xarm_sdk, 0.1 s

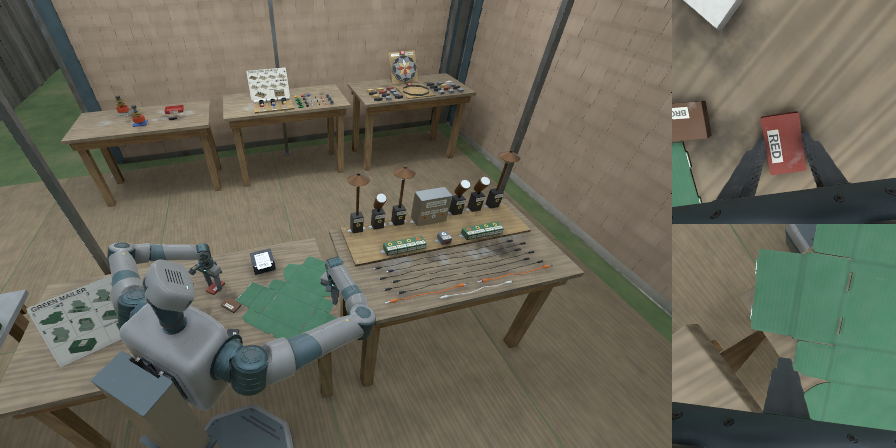R 684 -202 73, 0 0 -100, 0 100 0, 0. L 524 442 14, 0 0 -100, 0 100 0, 54. Base. Camera -248 -691 1474, 68 35 -65, 45 -89 -1
right.set_servo_cartesian([683.9, -201.9, 72.5, -180.0, 0.0, 179.9])
right.set_gripper_position(0)
left.set_servo_cartesian([524.3, 441.6, 13.8, -179.8, 0.0, 180.0])
left.set_gripper_position(360)
base.move(0.0, 0.0, 0.0)

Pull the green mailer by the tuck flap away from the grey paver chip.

right.set_servo_cartesian([683.8, -201.9, 72.5, -179.9, 0.0, 179.9])
left.set_servo_cartesian([524.6, 441.7, 14.4, -179.8, 0.0, 180.0])
left.set_gripper_position(479)
base.move(0.1, 0.1, 0.0)
